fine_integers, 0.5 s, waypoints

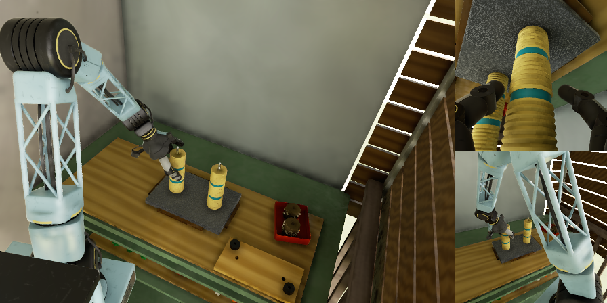R 615 -126 154, 15 -50 -85, 96 28 0, 73, tips 0 -48 176, 30 111 167, 0 48 178, -30 115 165. Camera -345 -345 1062, 77 3 -64, 13 -98 12
61549,-12569,15380,15924,21329,-4536,7261,0,-4837,17551,3034,11145,16713,0,4754,17794,-3034,11494,16490

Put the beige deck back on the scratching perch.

61542,-12514,24454,15921,21339,-4541,7770,0,-5274,17549,3034,12442,15752,0,5061,17795,-3034,12352,15763
